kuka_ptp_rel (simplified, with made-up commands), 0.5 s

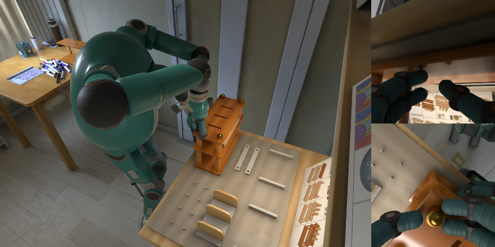R joints 125 92 -110 133 -71 75 133, 316 -271 189, 1 2 -100, -27 96 1, 18, tips 0 -19 129, 12 17 131, -12 16 131. L joints 74 20 -84 114 -164 61 160, 359 -185 43, 47 -64 -61, 80 59 0, 12, tips 0 15 145, 12 -14 147, -12 -14 147. Torso joints 485. Base. Camera 323 -867 753, -6 75 -66, 100 4 -5

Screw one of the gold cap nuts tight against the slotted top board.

R: PTP_REL {A1 -2.37, A2 0.17, A3 3.59, A4 0.14, A5 0.03, A6 0.98, A7 -62.00}
R: GRIP(23.1)
R: SET_index({index_x 0.0, index_y 1.9, index_z -1.1})
R: SET_middle({middle_x 0.0, middle_y 1.0, middle_z 0.0})
L: PTP_REL {A1 0.27, A2 0.06, A3 0.14, A4 0.25, A5 0.03, A6 0.31, A7 -0.04}
L: GRIP(14.7)
SET_torso({t1 -1.1})
